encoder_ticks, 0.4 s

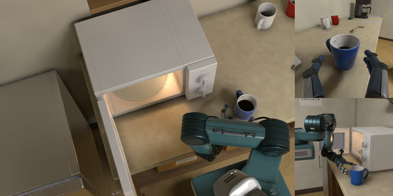R joints 39 -104 78 122 116 -65 107, 367 -99 74, 52 -82 -26, -84 -54 3, 93, tips 0 -54 123, 10 53 124, -10 53 124. Torso joints 824. Camera -104 316 1523, 41 -6 -91, -30 -95 -7
2487,867,2939,3439,3368,1311,3270,93,0,-54,123,10,53,124,-10,53,124,824

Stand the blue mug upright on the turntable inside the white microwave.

2524,934,3002,3376,3299,1267,3296,95,0,-56,122,10,55,124,-10,55,124,825
